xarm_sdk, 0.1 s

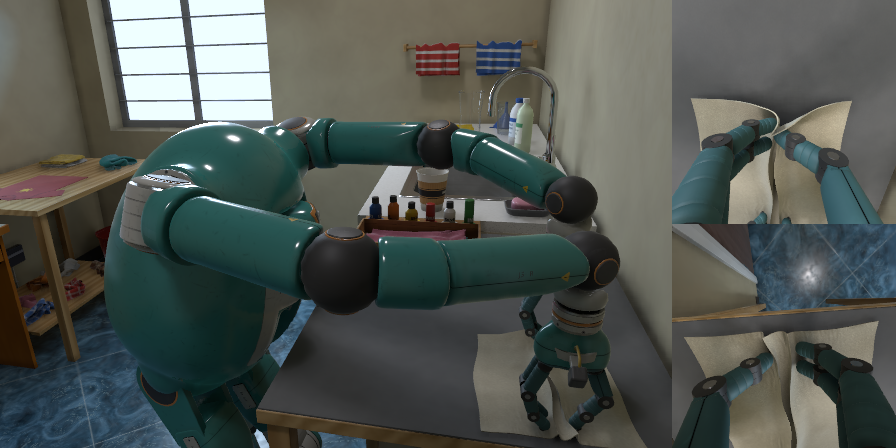R 615 -169 17, -2 0 -100, -99 -10 2, 24, tips 0 -21 145, 12 20 146, -12 21 147. L 603 15 36, -1 1 -100, 100 10 -1, 0, tips 0 -2 143, 12 -15 146, -12 -20 145. Base. Camera 555 -816 524, -35 87 -35, 93 36 -4
right.set_servo_cartesian([614.7, -168.7, 17.0, 178.7, 0.2, -84.1])
right.set_gripper_position(163)
right.move_thumb(0.0, -20.5, 144.8)
right.move_index(11.5, 20.5, 146.4)
right.move_middle(-11.5, 21.0, 146.5)
left.set_servo_cartesian([603.2, 14.8, 36.2, -179.3, -0.6, 95.7])
left.set_gripper_position(0)
left.move_thumb(0.0, -2.0, 143.0)
left.move_index(11.5, -14.8, 145.9)
left.move_middle(-11.5, -20.3, 144.9)
base.move(0.0, 0.0, 0.0)

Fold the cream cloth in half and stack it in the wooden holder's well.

right.set_servo_cartesian([613.8, -169.3, 14.3, 178.6, 0.2, -84.1])
right.set_gripper_position(105)
right.move_thumb(0.0, -14.0, 142.7)
right.move_index(11.5, 14.3, 144.8)
right.move_middle(-11.5, 15.0, 145.0)
left.set_servo_cartesian([603.5, 14.6, 35.9, -179.2, -0.6, 95.6])
left.move_thumb(0.0, -5.4, 141.2)
left.move_index(11.5, -10.3, 144.5)
left.move_middle(-11.5, -20.5, 145.0)
base.move(0.0, -0.1, 0.0)
